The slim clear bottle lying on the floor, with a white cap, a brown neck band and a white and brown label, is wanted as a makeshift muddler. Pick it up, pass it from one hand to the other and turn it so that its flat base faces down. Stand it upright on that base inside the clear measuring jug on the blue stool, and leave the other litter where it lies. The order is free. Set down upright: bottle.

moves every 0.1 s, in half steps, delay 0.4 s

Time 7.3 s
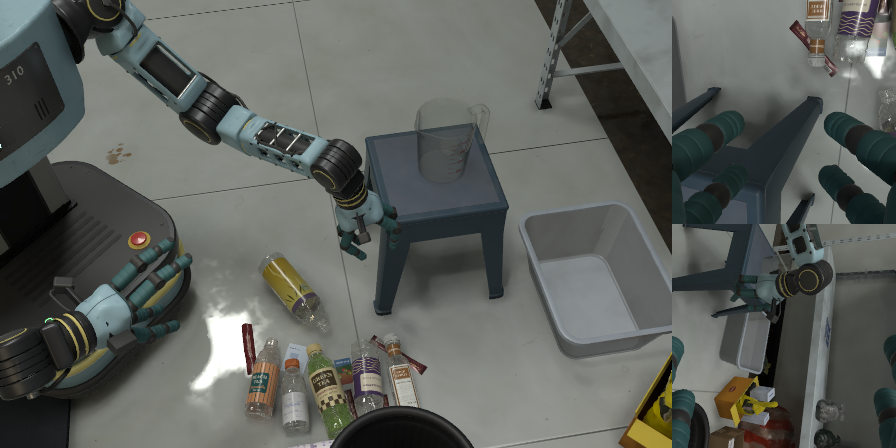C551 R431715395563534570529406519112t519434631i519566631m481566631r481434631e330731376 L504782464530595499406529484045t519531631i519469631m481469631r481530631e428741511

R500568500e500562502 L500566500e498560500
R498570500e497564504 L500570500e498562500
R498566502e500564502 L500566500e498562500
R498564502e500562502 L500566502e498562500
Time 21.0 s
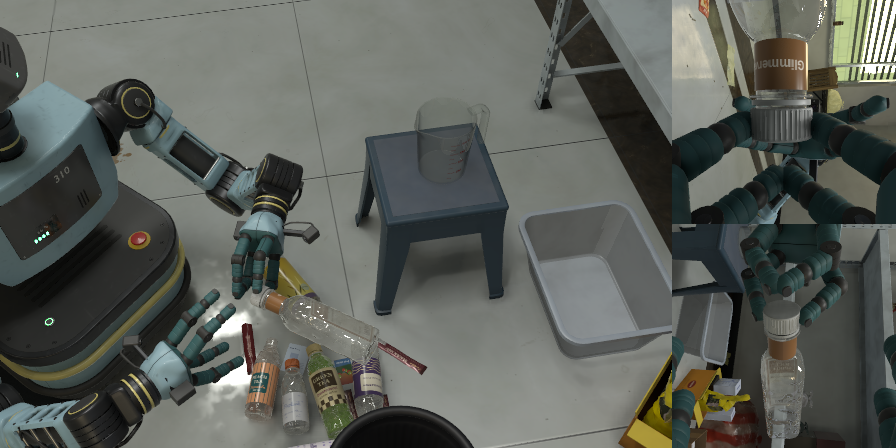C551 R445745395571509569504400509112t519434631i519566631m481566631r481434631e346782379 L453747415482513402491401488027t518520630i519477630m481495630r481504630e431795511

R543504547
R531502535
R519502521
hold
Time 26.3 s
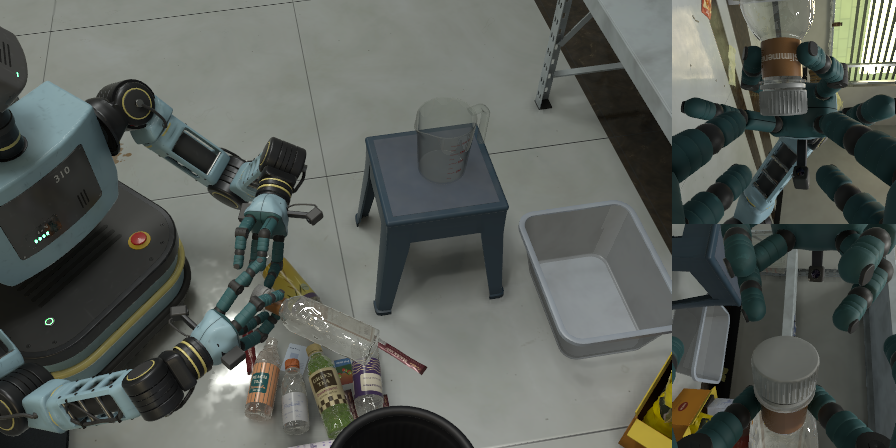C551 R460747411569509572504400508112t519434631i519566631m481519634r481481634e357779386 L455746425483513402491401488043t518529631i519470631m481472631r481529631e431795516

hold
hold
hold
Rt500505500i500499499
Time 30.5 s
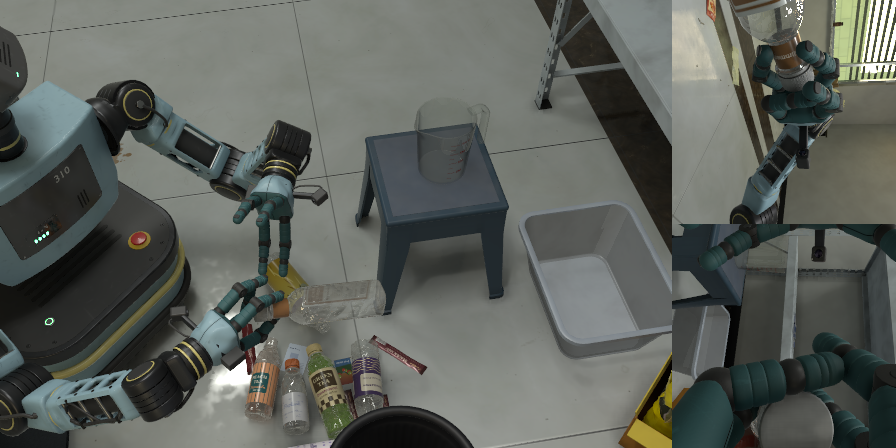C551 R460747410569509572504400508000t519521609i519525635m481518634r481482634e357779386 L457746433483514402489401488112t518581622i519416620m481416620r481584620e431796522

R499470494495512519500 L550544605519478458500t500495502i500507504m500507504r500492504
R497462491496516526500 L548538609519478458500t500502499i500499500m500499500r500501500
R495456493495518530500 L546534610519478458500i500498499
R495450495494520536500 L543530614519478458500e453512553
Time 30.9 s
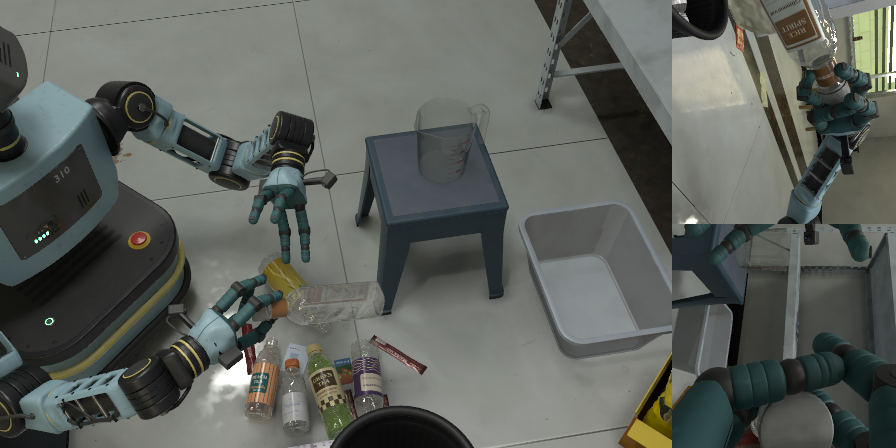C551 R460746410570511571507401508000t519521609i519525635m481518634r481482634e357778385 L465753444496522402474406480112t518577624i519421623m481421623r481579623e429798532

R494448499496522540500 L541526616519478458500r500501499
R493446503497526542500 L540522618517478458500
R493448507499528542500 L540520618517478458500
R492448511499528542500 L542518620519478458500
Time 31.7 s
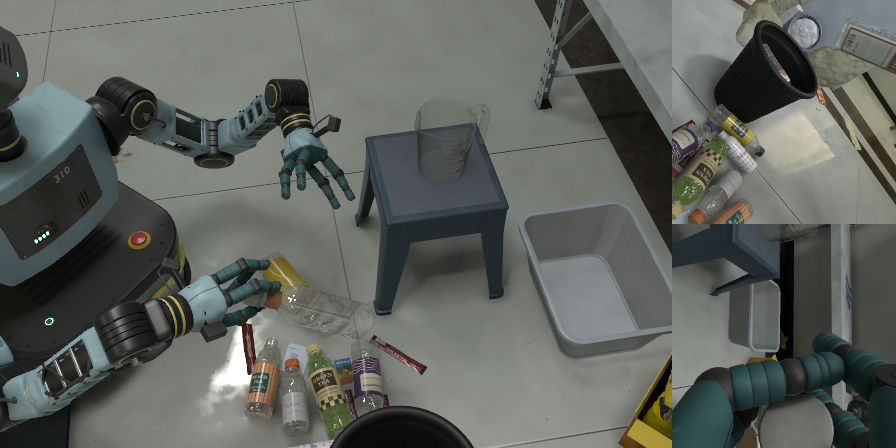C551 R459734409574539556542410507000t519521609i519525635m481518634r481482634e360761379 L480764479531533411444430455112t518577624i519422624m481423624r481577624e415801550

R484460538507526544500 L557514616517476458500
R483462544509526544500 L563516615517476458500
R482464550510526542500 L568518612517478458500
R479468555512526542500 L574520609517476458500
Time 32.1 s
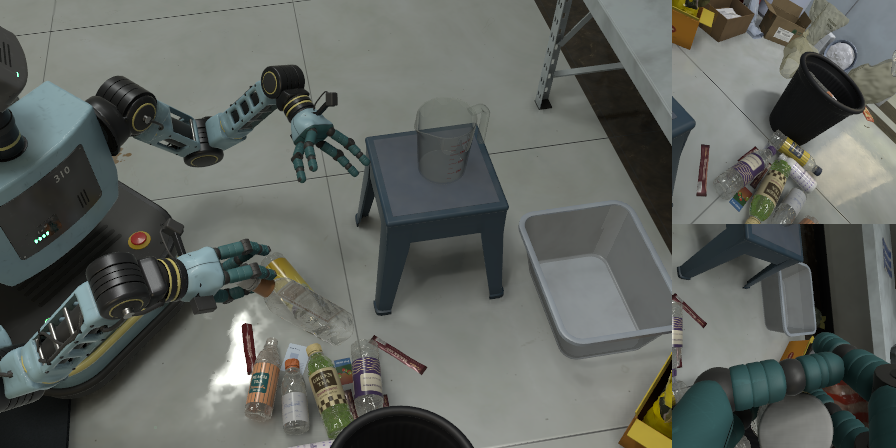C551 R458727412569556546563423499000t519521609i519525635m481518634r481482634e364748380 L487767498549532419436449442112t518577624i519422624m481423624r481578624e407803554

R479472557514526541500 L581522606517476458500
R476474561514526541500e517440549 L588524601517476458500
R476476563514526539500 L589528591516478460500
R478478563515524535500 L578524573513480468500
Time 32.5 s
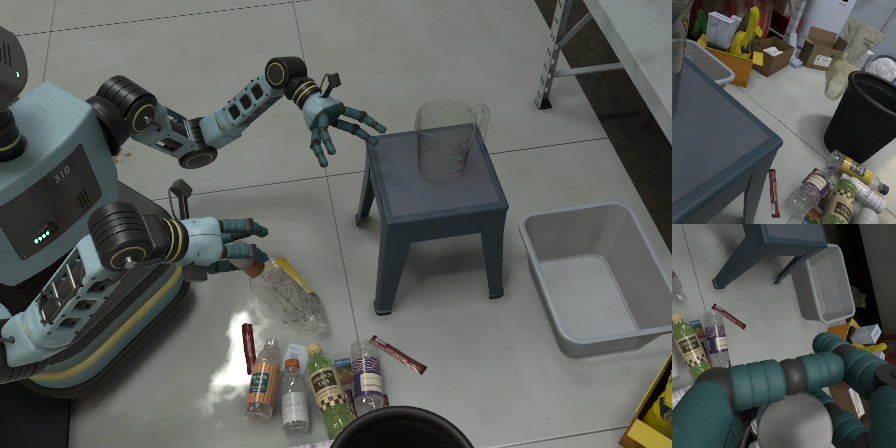C551 R455722418560569540579440486000t519521609i519525635m481518634r481482634e368737386 L497769516564526428435470431112t518577624i519422624m481423624r481578624e403804554

R479484559515520531500 L561518552510484475500
R481486556514518526500 L538510530
R482488550513514522500
R483492542509512518500
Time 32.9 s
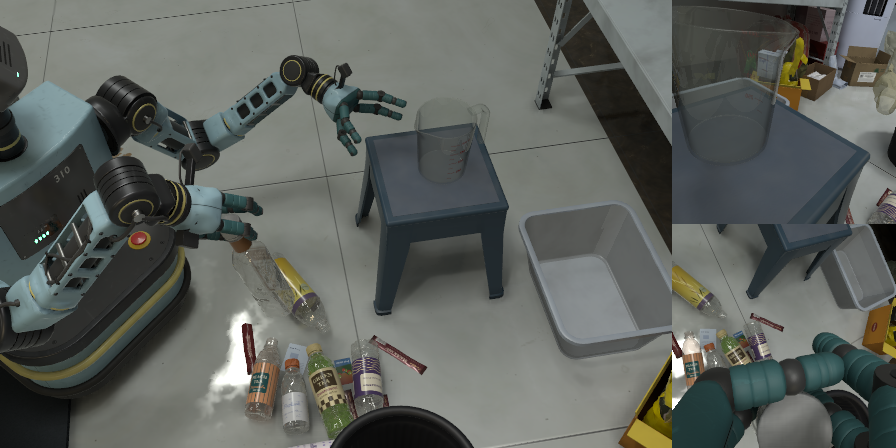C551 R452718427549579538587461470000t519521609i519525635m481518634r481482634e371727394 L510773532577516438438490422112t518577624i519422624m481423624r481578624e405804553

R487494534508510515500e501484518
R490496525506508511500e498484512
R493496517e497486506
R495496509503502505500e495492503
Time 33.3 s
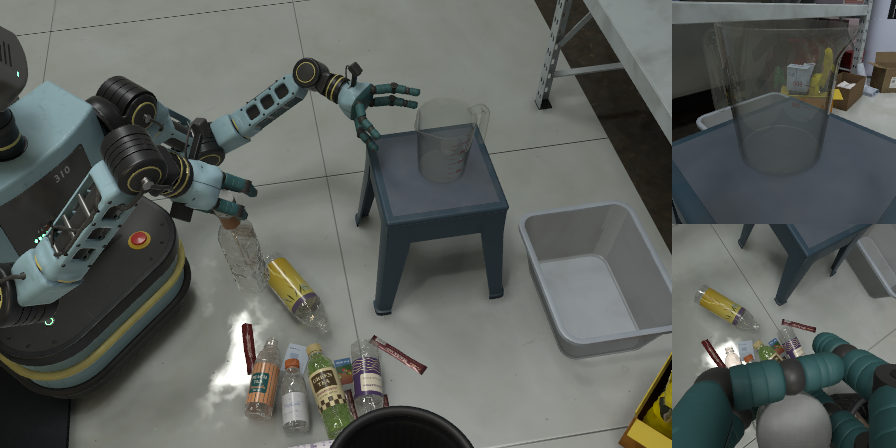C551 R449716436540583539588477459000t519521609i519525635m481518634r481482634e373723400 L518775539582510443443500418112t518577624i519422624m481423624r481578624e408804551

hold
R498498502502500500500
hold
hold
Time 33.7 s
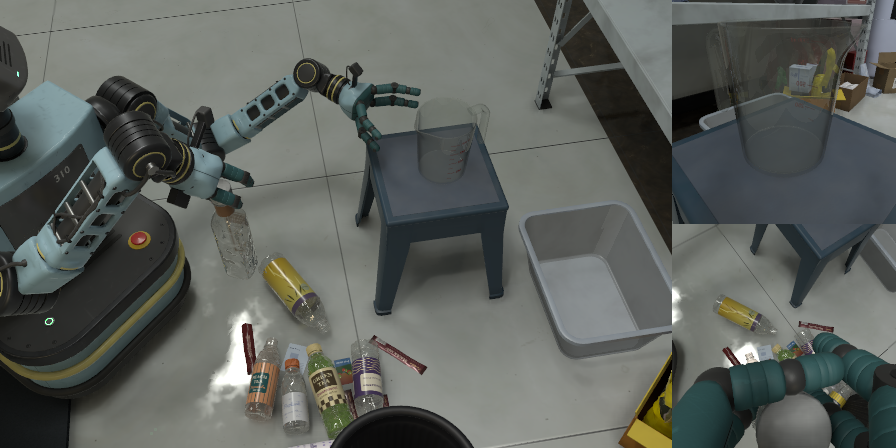C551 R447715441536584541587485454000t519521609i519525635m481518634r481482634e373720402 L518775539582510444443500418112t518577624i519422624m481423624r481578624e408804551

hold
hold
hold
hold
hold
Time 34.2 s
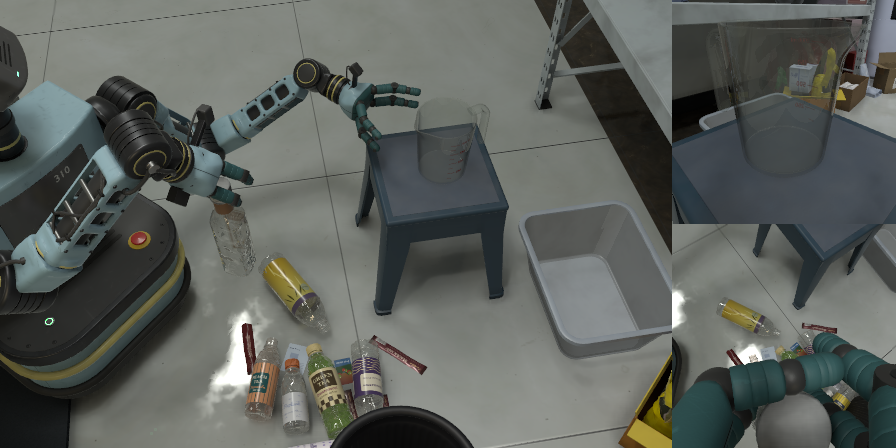C551 R447715442535584541587486453000t519521609i519525635m481518634r481482634e373720402 L518775539582510444443500418112t518577624i519422624m481423624r481578624e408804551

L510498489
L525500480
L550504463
L571506450
L580508442
L580508442500500500500
L569506450
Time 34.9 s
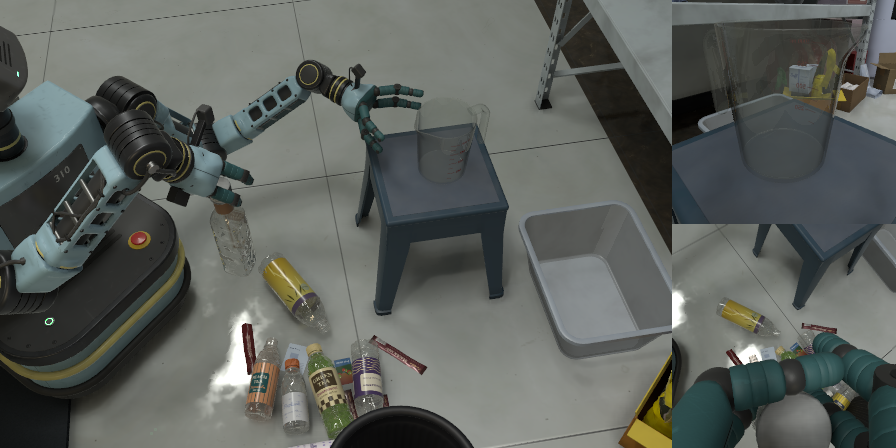C551 R447715441535584541587486453000t519521609i519525635m481518634r481482634e373720402 L521775537582510444443500418112t518577624i519422624m481423624r481578624e409804551

L557504458
L543502468
L532500477
hold
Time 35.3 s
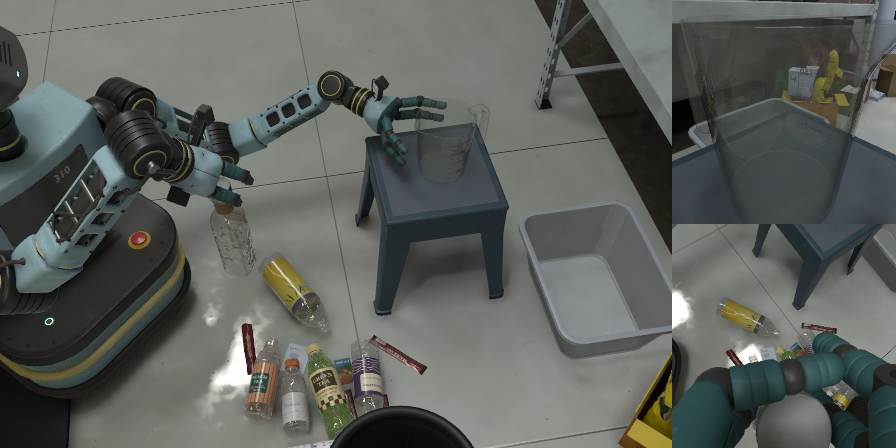C551 R447715442535584541587486453000t519521609i519525635m481518634r481482634e373720402 L533777529582510443443500418112t518577624i519422624m481423624r481578624e417801548

L509500493
hold
hold
hold
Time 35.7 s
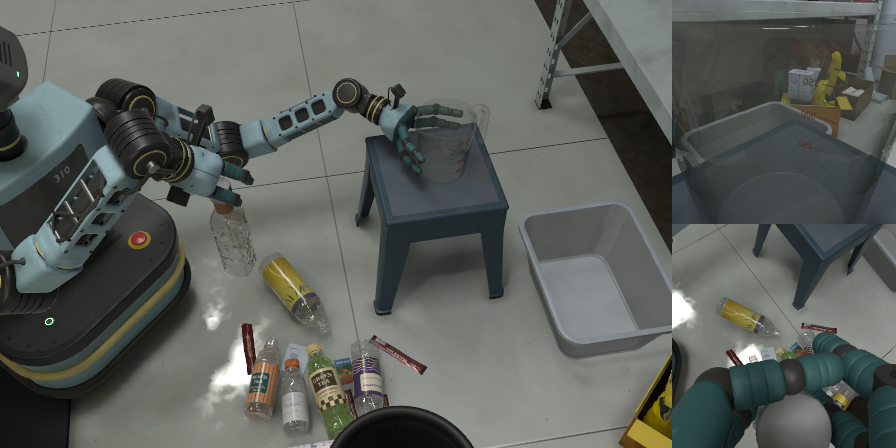C551 R447715442535584541587486453000t519521609i519525635m481518634r481482634e373720402 L540778524582510443443500418112t518577624i519422624m481423624r481578624e423798545

Lt500494504i500505504m500506504r500496503
hold
Lt500494504i500506504m500506504r500495503
Lt500501499i500508504m500506503r500495503
Li500508503m500507503r500495503
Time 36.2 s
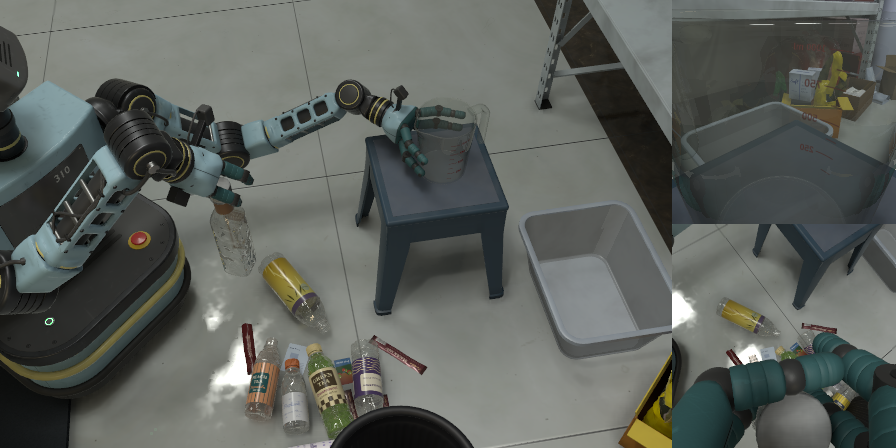C551 R447715441535584541587486453000t519521609i519525635m481518634r481482634e373720402 L541778523582510443443500418112t518577625i519422624m481423624r481577624e424797544

Li500503501m500506502r500496503
Lr500495502
Li500499500m500507501r500495502
Li500499500r500494502
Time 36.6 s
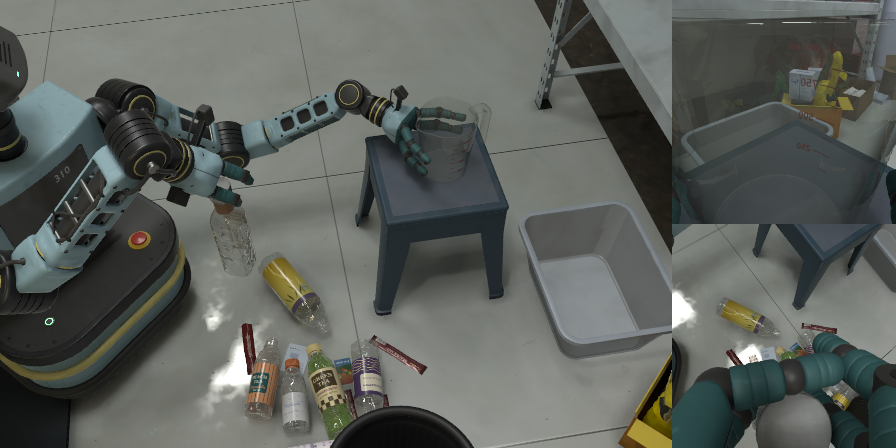C551 R447715441535584541587486453000t519521609i519525635m481518634r481482634e373720402 L541778523582510443443500418112t518573627i519429629m481430629r481572628e424797544

Lm500506500r500495501
Lm500499500
Lt500488505i500521506m500520504r500480505
Lt500475507i500542506m500542502r500458504
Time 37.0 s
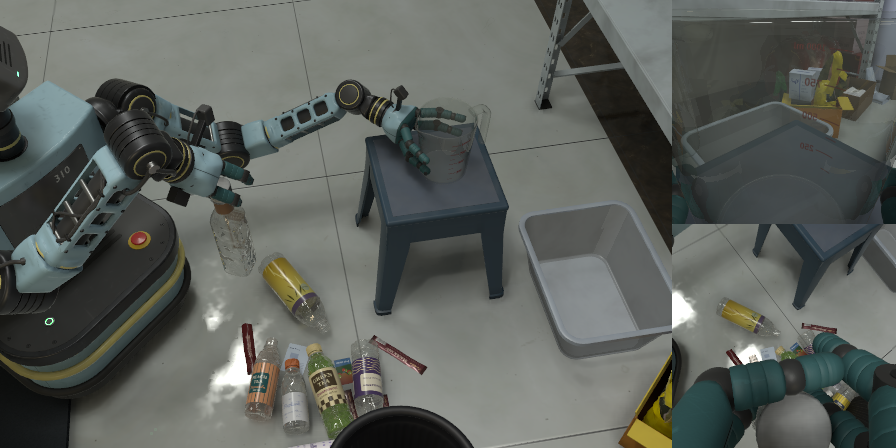C551 R447715442535584541587486453000t519521609i519525635m481518634r481482634e373720402 L541778523582510443443500418112t518574626i519431629m481437631r481566630e424797544

Lt500465507i500558501m500559495r500441498
Lm500558494r500441497
Li500556501m500559494
Lm500557494r500444497
hold
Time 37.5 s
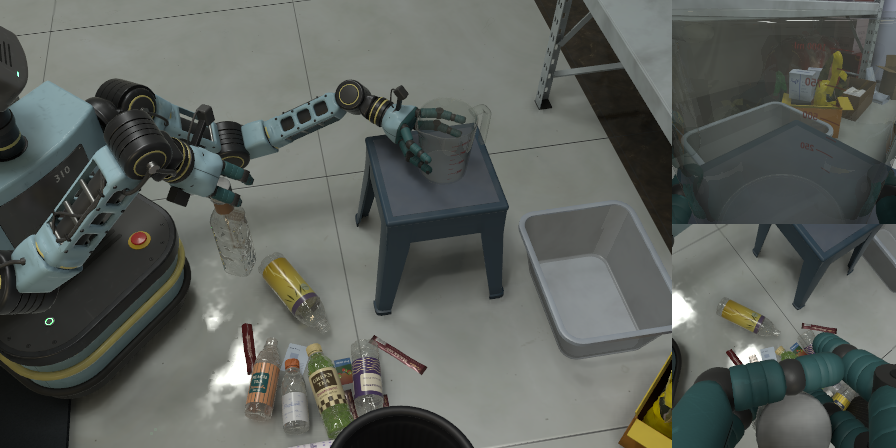C551 R447715441535584541587486453000t519521609i519525635m481518634r481482634e373720402 L541778523582510443443500418112t518569628i519435631m481440632r481562632e424797544

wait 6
L498494498
L493486495500500498500
L485474490
L468464471500506498500
L449460450500514498500
L430466428500526500500t500472505
L418476414500536500500
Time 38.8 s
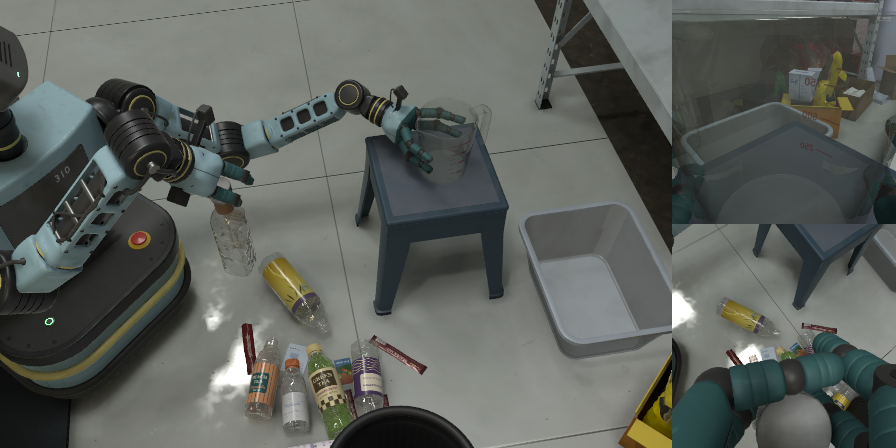C551 R447715442535584541587486453000t519521609i519525635m481518634r481482634e373720402 L540777523582510444443500418112t518566629i519435631m481441632r481560632e424797544

L410484405498540500500
L406492400498542500500
L403494398498540498500
L403496398500538498500
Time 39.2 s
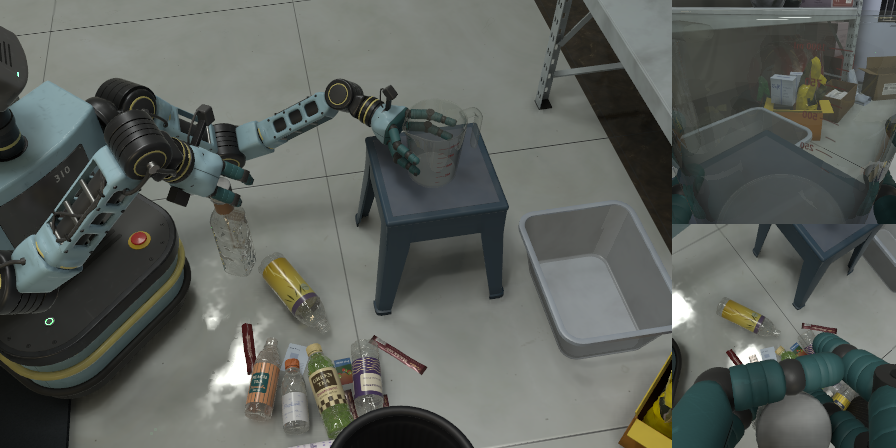C551 R447715441535584541587486453000t519521609i519525635m481518634r481482634e373720402 L533772515578510438437500422112t518566629i519435631m481441632r481560632e422799545

L401496397500538498500
L400498399500536500500
L400506399500534500500
L400514401500534500500
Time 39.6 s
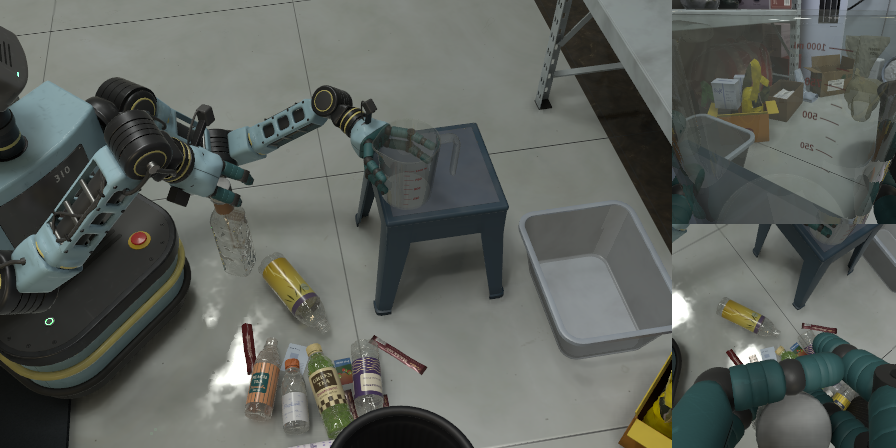C551 R447715442535584541587486453000t519521609i519525635m481518634r481482634e373720402 L518771499563509423423500437112t518566629i519435631m481441632r481560632e417802544

L400524403500532500500
L399534405500532500500
L401540408500532500500t500474505m500558494r500443497
L403546410498532500500
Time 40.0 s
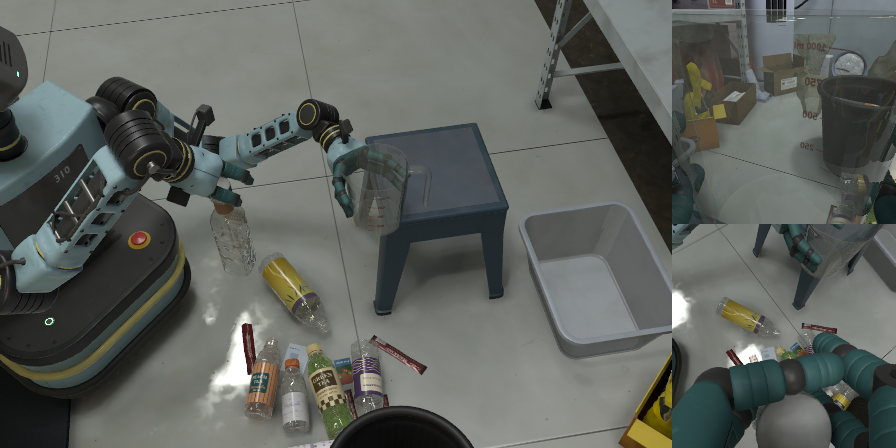C551 R447715442535584541587486453000t519521609i519525635m481518634r481482634e373720402 L503772483548509413413500451112t518566629i519435631m481441632r481560632e412805542

L401546410498532500500
L398544411498532500500e466510499
L396538411500534500500e478504511
L394530413500536500500e486502510
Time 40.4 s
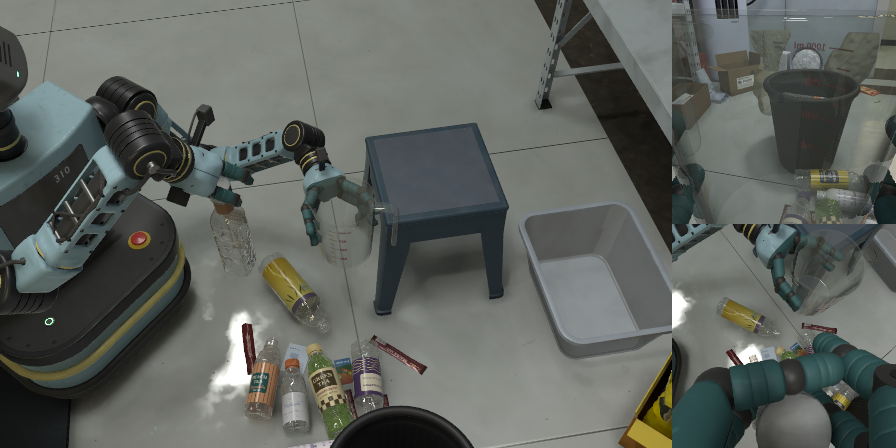C551 R447715442535584541587486453000t519521609i519525635m481518634r481482634e373720402 L487777469534510406406500466112t518566629i519435631m481441632r481560632e406809540

L390520414500538500500e492502499
L387510418500540500500
L392504428500540500500
L400500440500538500500
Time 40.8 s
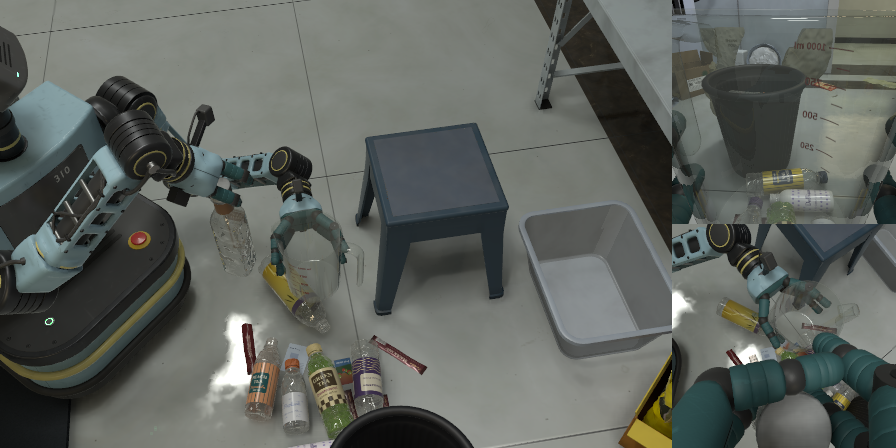C551 R447715442535584541587486453000t519521609i519525635m481518634r481482634e373720402 L472784455518509402402500482112t518566629i519435631m481441632r481560632e400811539

L420498457500532500500
L442498471500524500500
L466498485
hold
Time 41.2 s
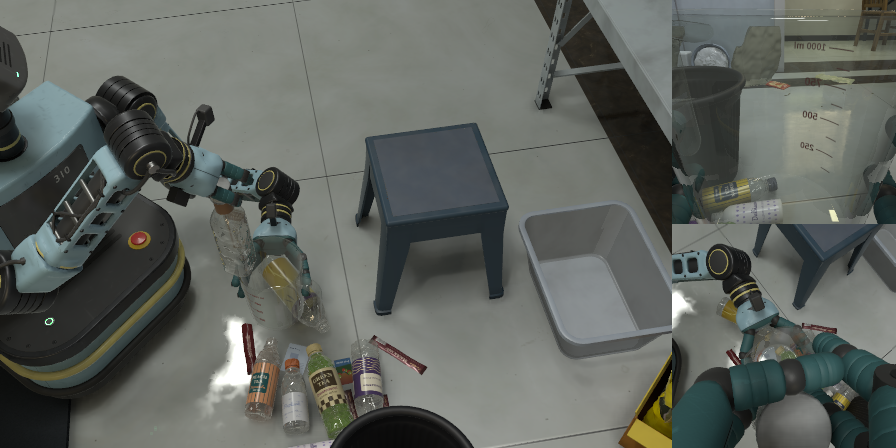C551 R447715441535584541587486453000t519521609i519525635m481518634r481482634e373720402 L455786442498509400400500502112t518566629i519435631m481441632r481560632e399811538

hold
L496498499500502498500
L498498500
hold
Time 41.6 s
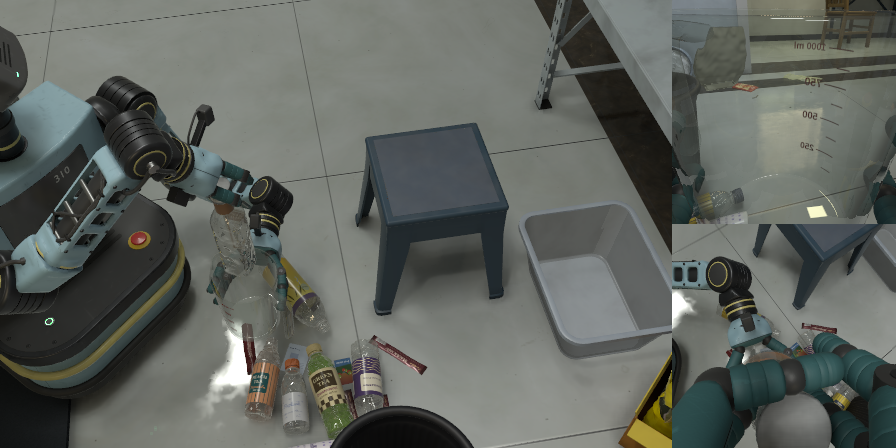C551 R447715441535584541587486453000t519521609i519525635m481518634r481482634e373720402 L446786438486509401401500514112t518566629i519435631m481441632r481560632e400811537

R498500500
R498510500
R498526500
R496554499
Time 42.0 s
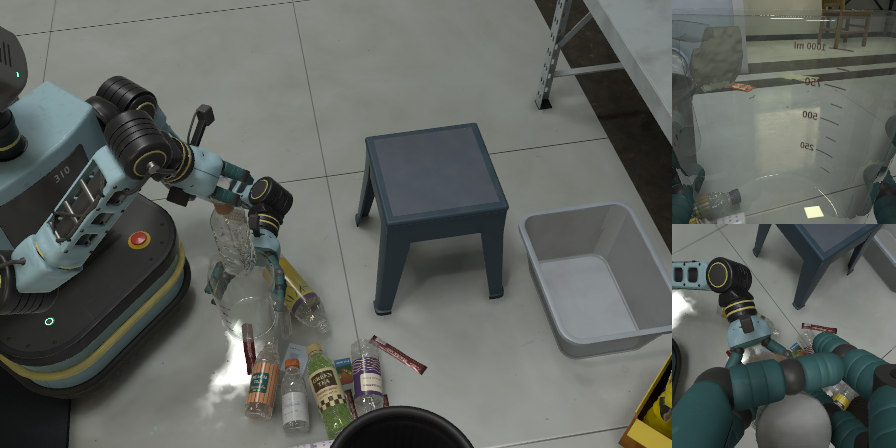C551 R447715442535584541587486453000t519521609i519525635m481518634r481482634e373720402 L445786437485509402401500515112t518566629i519435631m481441632r481560632e400811537

R496582499
R496610499
R496628499
R496634499
R496628499e484590459 Lt501475505m500559494
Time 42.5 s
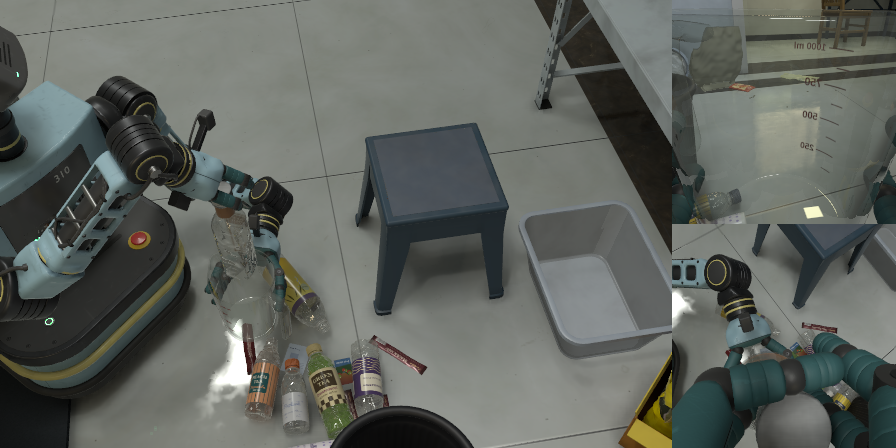C551 R447718442535584541587486453000t519521609i519525635m481518634r481482634e373723400 L445786437485509402401501515112t518566629i519435631m481441632r481560632e400811537

R496608499
R496588499
R496562499
R496542499
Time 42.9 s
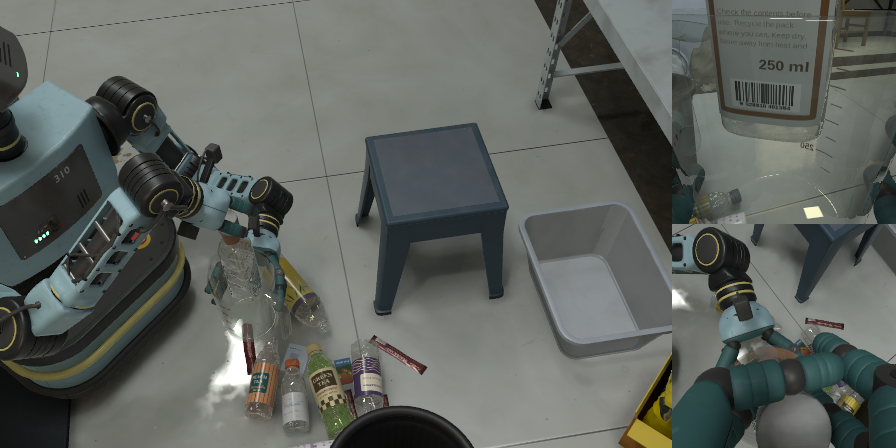C551 R447737441536584541587486453000t519521609i519525635m481518634r481482634e373738392 L445786437485509402401501515112t518566629i519435631m481441632r481560632e400811537

hold
R498510500
hold
hold
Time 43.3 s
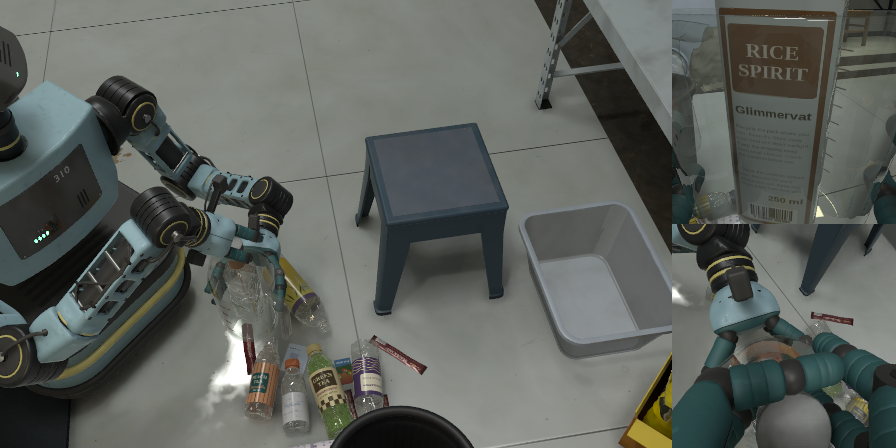C551 R446752441536584541587486453000t519521609i519525635m481518634r481482634e371748388 L445786437485509402401500515112t519566629i519435631m481441632r481560632e400811537

hold
hold
R498500500
hold
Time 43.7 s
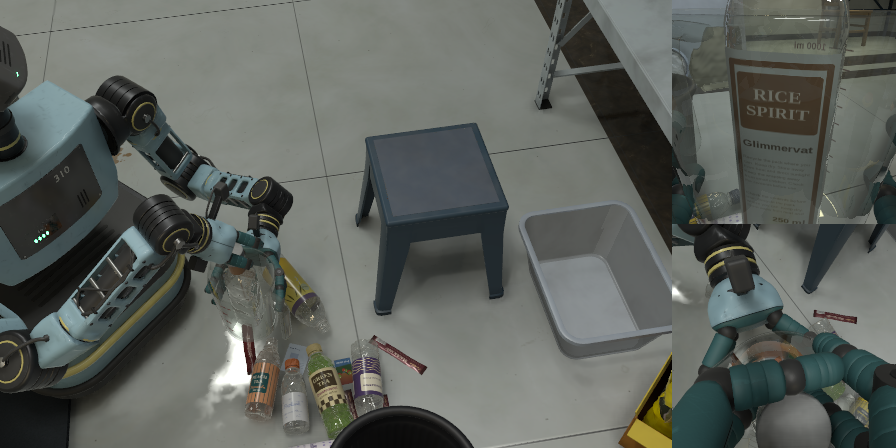C551 R446755441535584541587486453000t519521609i519525635m481518634r481482634e370750388 L445786437485509402401501515112t519566629i519435631m481441632r481560632e400811537

R500502500
R500504500
hold
R498504500 Lt500476505m500560493r500442496
hold
R498504500
hold
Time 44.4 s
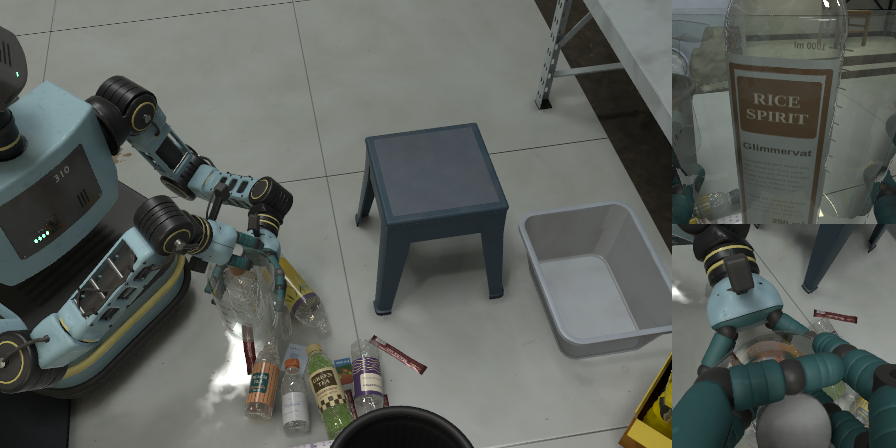C551 R446756441535584542587486453000t519521609i519525635m481518634r481482634e370750388 L445786437485509402401501515112t519566629i519435631m481441632r481560632e400811537

R498504500
hold
hold
hold
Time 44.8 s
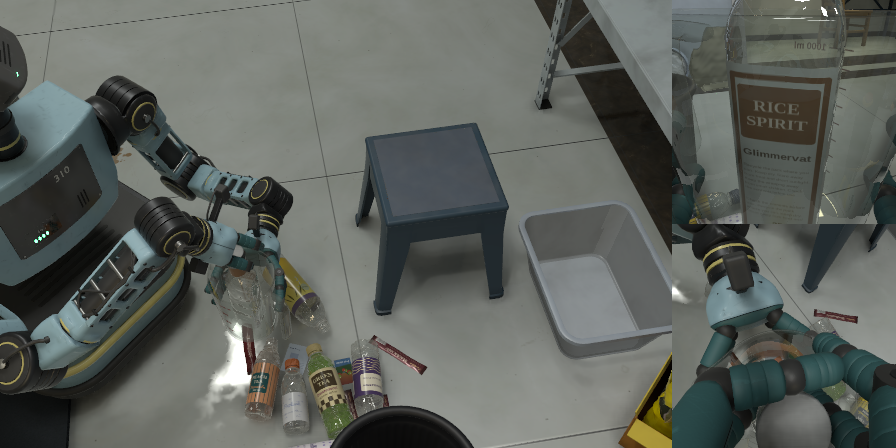C551 R446756441535584542587486453000t519521609i519525635m481518634r481482634e370751387 L445786437485509402401501515112t519566629i519435631m481441632r481560632e400811537

R498498500 L500498500
hold
hold
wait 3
R500500502t500491510i500505498m500510500r500490500
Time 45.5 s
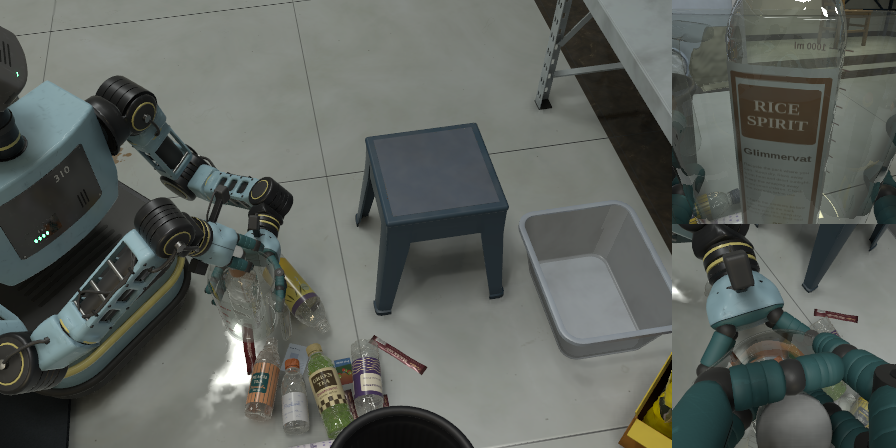C551 R446757441535584541587486453000t519521609i519525635m481518634r481482634e370751387 L445786437485509402401501515112t519566629i519435631m481441632r481560632e400811537

Rt500483515m500514502r500486502
Rt500482515m500514502r500486502
Rt500481512i500508499m500512500r500488500 L498498500
Rt500478510i500509499m500506498r500494498
Rt500480507i500509499m500505498r500495498 Lt500477505r501441496
Rt500482504i500509499m500505498r500495498
Rt500483502i500509499m500506498r500494498
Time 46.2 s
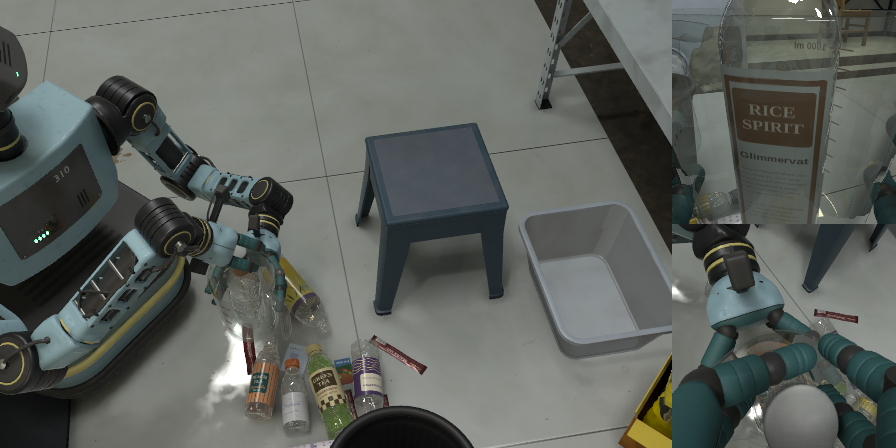C551 R446757441535584541587486453006t519506622i519529633m481529636r481471636e370751387 L445786437485509402401501515112t519566629i519435631m481441632r481560632e400811537

Rt500483501i500507499m500506498r500494498
Rt500484499m500507498r500493498
Rt500485498m500506498r500494498
Rt500488498r500496499
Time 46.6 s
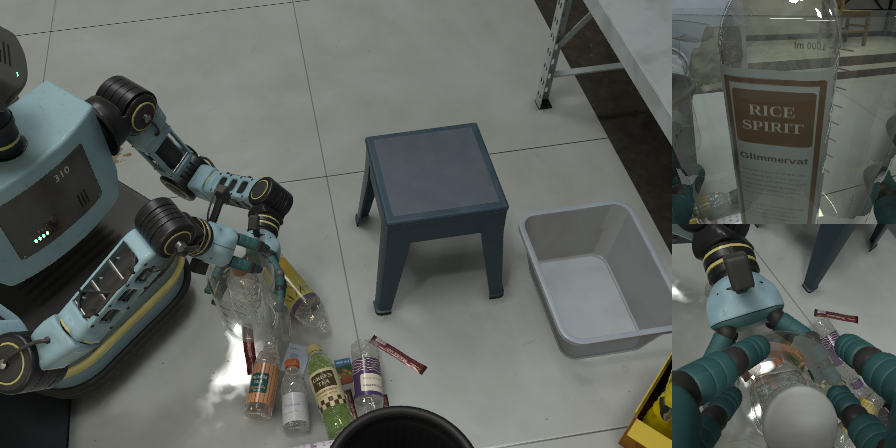C551 R446757441535584541587486453040t519482632i519539633m481536634r481464634e370751387 L445786437485509402401501515112t519566629i519435631m481441632r481560632e400811537

hold
hold
R493486493
R488472488
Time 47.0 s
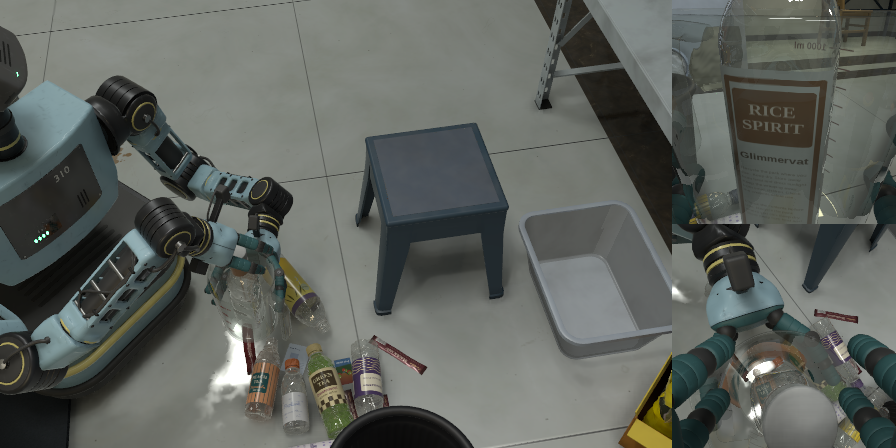C551 R446757441535584541587486453068t519461632i519545632m481544632r481456632e370751387 L445786437485509402401501515112t518566629i519435631m481441632r481560632e400811537

R479450477
R472434469
R465422462
R464418460
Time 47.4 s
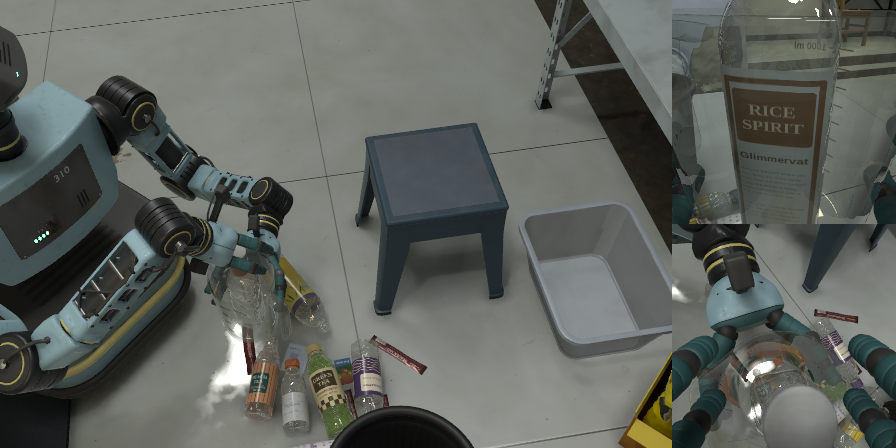C551 R446757441535584541587486453075t519454631i519545632m481546631r481455631e370751387 L445786437485509402401500515112t518566629i519435631m481441632r481560632e400811537

R469428465 L504498503500498500500
R476444474 L511498506500494500500
R484464483 L526498512500488500500
L539496520500484500500t499478505i501556500m501561493r501441496
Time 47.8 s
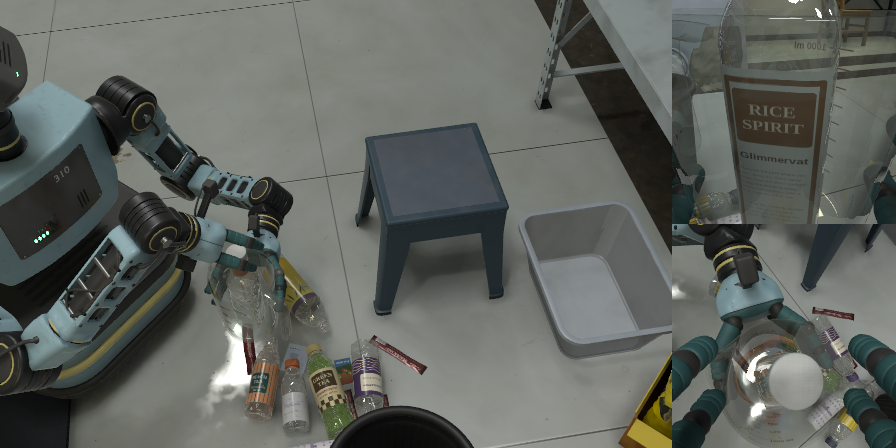C551 R443748437535584542587486453075t519454631i519545632m481546631r481455631e369747385 L445786437485509402401501515112t518566629i519435631m481441632r481560632e400811537

L556498531500478500500
L572498544500472500500
L586496558500466500500
L598494570500464500500
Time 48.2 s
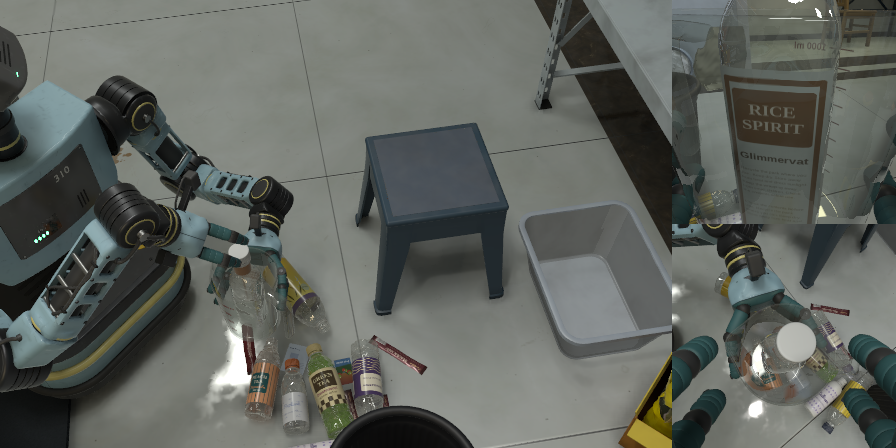C551 R439738432535584542587486453075t519454631i519545632m481546631r481455631e367742384 L447786438487509401401500513112t518566629i519435631m481441632r481560632e400811537

L605484581500464498500
L606476585500464498500
L604464589500466500500
L602454589500466500500
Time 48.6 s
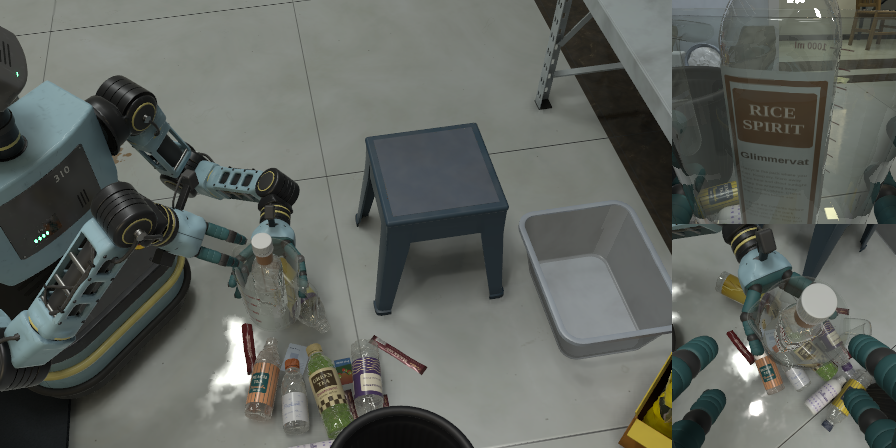C551 R438737432535584542587486453075t519454631i519545632m481546631r481455631e367742384 L457786444500509400400500500112t518566628i519436631m481441632r481560632e399811539

L599448590500468500500
L599446592500468498500
L597448594500468498500
L599452594500468500500
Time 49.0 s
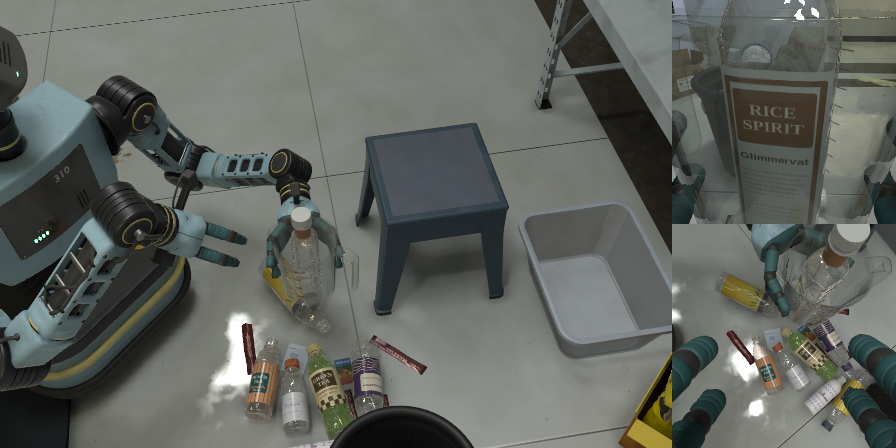C551 R438737432535584541587486453075t519454631i519545632m481546631r481455631e367742384 L474783457519510402402500481112t518566628i519436631m481441632r481560632e401809542

L598462596500468500500
L598472598500468500500
L597484602500468498500
L599490603500466498500
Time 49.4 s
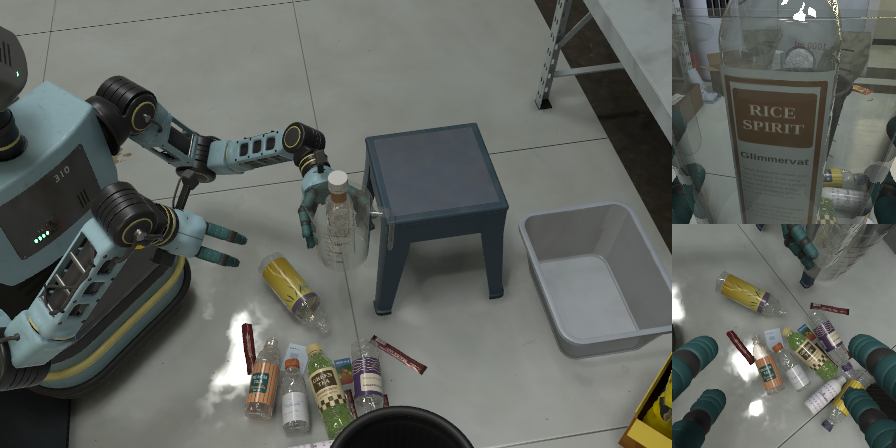C551 R438737432535584541587486453075t519454631i519545632m481546631r481455631e367742384 L490776471535510407406500465112t518566628i519436631m481441632r481560632e407806545

L599494605500464500500
L599496605500462500500
L597496604500460500500
L595498604500458498500
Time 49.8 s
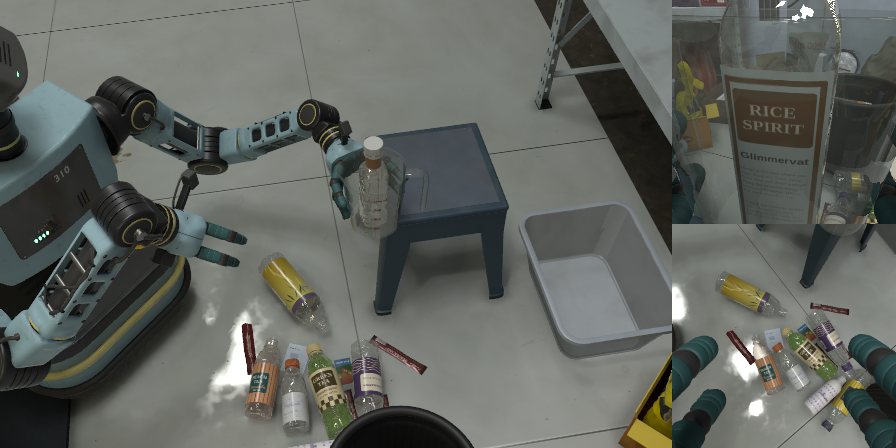C551 R438737432535584541587486453075t519454631i519545632m481546631r481455631e367742384 L506771486549510414413500450112t518566628i519436631m481441632r481560632e413803548

L590502599500456498500t501479505m500561493r500440496
L583510592500456498500
L567516575500466500500
L552522559
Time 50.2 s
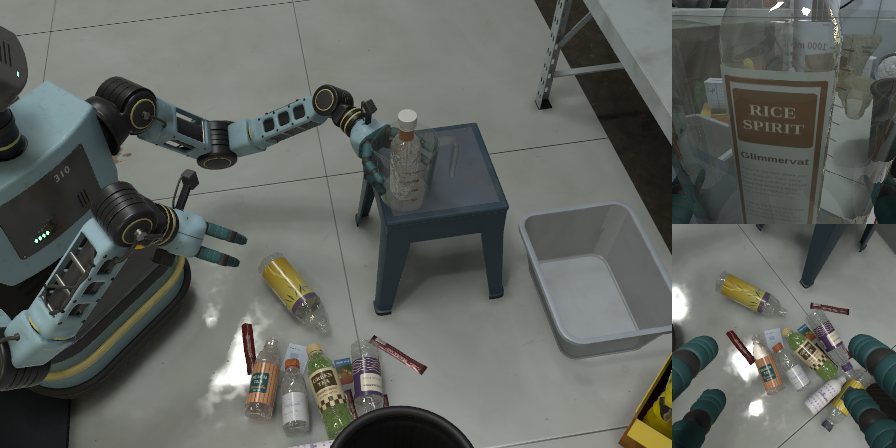C551 R438737432535584541587486453075t519454631i519545632m481546631r481455631e367742384 L521771503565510424424500435112t518566628i519436631m481441632r481560632e418800549

L536524540
L524524526
L514518514
L507512507502498500500
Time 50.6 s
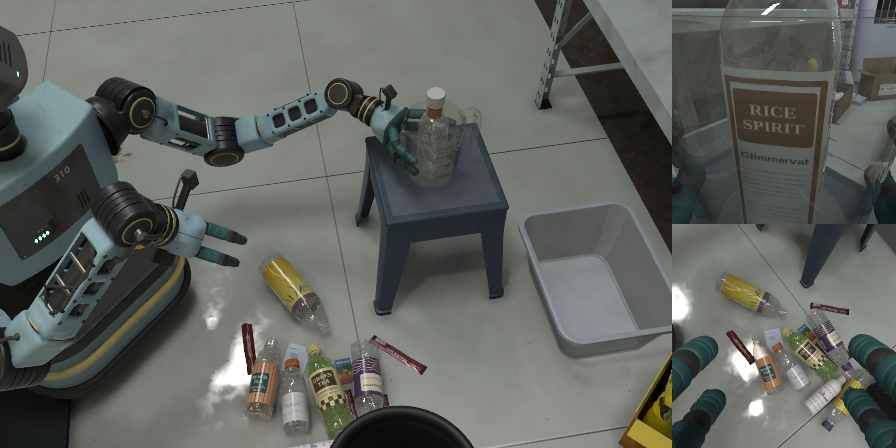C551 R438737432535584541587486453075t519454631i519545632m481546631r481455631e367742384 L535773518579509440439500420112t518567628i519436631m481441632r481560632e421797549

L504506503
hold
hold
hold
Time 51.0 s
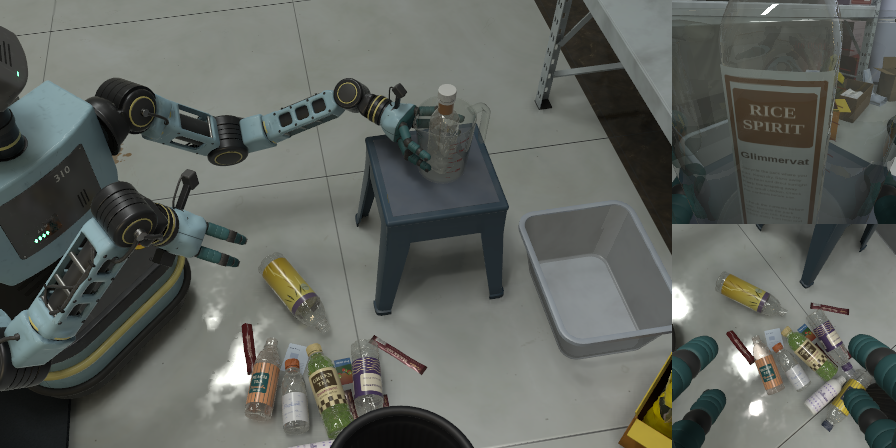C551 R438737432535584541587486453075t519454631i519545632m481546631r481455631e367742384 L540777523582509443443500418112t518567628i519436631m481441632r481560632e423796548

hold
Lt500490503i500528505m500532502r500469503
Lt500499500i500501500m500500499r500501500
L498498500t500502500i500498500m500498500r500502500
Lt500503500i500496499m500496500r500503500
Lt500508498i500492496m500490498r500509497
Lt500507497i500490494m500487495r500512494
